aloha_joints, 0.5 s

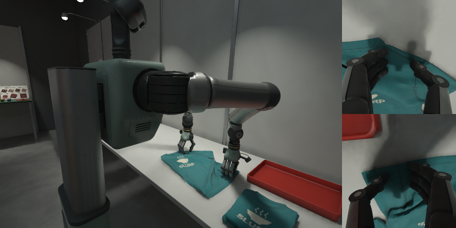R joints 89 25 -121 79 -60 5 -34, 576 -188 22, -1 0 -100, -100 0 1, 44, tips 0 -32 145, 23 30 147, 0 30 146, -23 30 147. L joints 89 20 -122 72 -59 9 -53, 602 169 20, 0 0 -100, 95 -31 0, 44, tips 0 31 145, 23 -30 147, 0 -30 147, -23 -30 147. Torso joints 778. Base. Camera -220 -568 533, 65 72 -22, 74 -67 1
[1.555, 0.345, -2.127, 1.252, -1.022, 0.152, -0.933, 0.35, 0.000, 0.031, 0.145, 0.023, -0.030, 0.147, 0.000, -0.030, 0.147, -0.023, -0.030, 0.147, 1.561, 0.438, -2.105, 1.381, -1.040, 0.093, -0.597, 0.35, 0.000, -0.032, 0.145, 0.023, 0.030, 0.147, 0.000, 0.030, 0.146, -0.023, 0.030, 0.147, 0.778, 0.000, 0.000, 0.000]

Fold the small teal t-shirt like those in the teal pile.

[1.551, 0.342, -2.129, 1.245, -1.020, 0.153, -0.935, 0.27, 0.000, 0.026, 0.145, 0.023, -0.025, 0.147, 0.000, -0.024, 0.147, -0.023, -0.024, 0.147, 1.555, 0.434, -2.106, 1.374, -1.037, 0.093, -0.600, 0.28, 0.000, -0.027, 0.145, 0.023, 0.025, 0.147, 0.000, 0.025, 0.146, -0.023, 0.025, 0.147, 0.778, 0.000, 0.000, 0.000]
